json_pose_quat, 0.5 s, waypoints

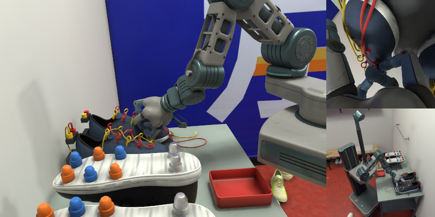R 557 268 84, 78 24 -57, -13 97 23, 84, tips 0 -126 136, 8 0 130, 0 -24 99, -8 0 129. Base. Camera -122 708 433, 72 -60 -34, -66 -75 -7
{"arm": {"position": [0.557, 0.268, 0.084], "rotation": [0.443, -0.008, 0.887, 0.132], "gripper": 0.084, "thumb": [0.000, -0.126, 0.136], "index": [0.008, 0.000, 0.130], "middle": [0.000, -0.024, 0.099], "ring": [-0.008, 0.000, 0.129]}, "base": [0.000, 0.000, 0.000]}

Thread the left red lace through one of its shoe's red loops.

{"arm": {"position": [0.522, 0.275, 0.117], "rotation": [0.434, -0.150, 0.876, 0.147], "index": [0.002, 0.000, 0.124], "ring": [-0.001, 0.000, 0.124]}}
